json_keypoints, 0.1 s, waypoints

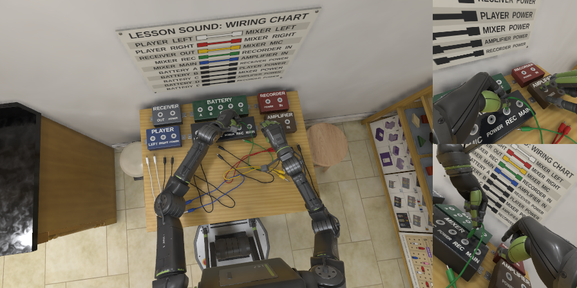R 606 -186 955, 60 16 -78, 77 18 62, 6, tips 15 32 124, 15 62 126, 6 43 74, -10 40 66, -22 39 60. L 647 -92 937, -12 -60 -79, -98 19 1, 0, tips 14 -41 126, 16 -54 126, 6 -45 65, -10 -42 58, -21 -41 53. Base. Camera 342 54 1965, 21 -3 -98, -14 -99 0
{"right": {"points": [533.9, -205.1, 1049.5, 595.8, -187.8, 947.4, 615.4, -183.3, 963.3], "thumb": [15.0, 31.9, 124.4], "index": [15.4, 61.6, 125.7], "middle": [6.1, 43.4, 74.4], "ring": [-9.7, 40.0, 65.8], "little": [-21.6, 39.3, 59.6]}, "left": {"points": [661.4, -20.2, 1032.2, 637.2, -89.8, 937.0, 656.8, -93.6, 936.8], "thumb": [13.8, -41.1, 125.6], "index": [16.1, -54.0, 126.3], "middle": [6.4, -44.8, 64.9], "ring": [-10.1, -42.2, 57.8], "little": [-21.4, -40.7, 52.6]}, "base": [0.0, 0.0, 0.000]}

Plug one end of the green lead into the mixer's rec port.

{"right": {"points": [533.8, -205.0, 1049.7, 595.6, -187.4, 947.5, 615.2, -182.8, 963.4], "thumb": [14.9, 31.5, 124.0], "index": [15.9, 61.4, 125.4], "middle": [6.1, 43.5, 74.0], "little": [-21.5, 39.3, 59.7]}, "left": {"points": [659.9, -21.6, 1031.4, 635.7, -90.4, 935.5, 655.3, -94.2, 935.4], "thumb": [15.8, -52.3, 122.5], "index": [18.1, -40.6, 122.2], "middle": [6.4, -44.8, 65.0], "ring": [-9.9, -42.6, 56.6], "little": [-21.0, -40.7, 52.6]}, "base": [0.4, 0.9, 0.000]}
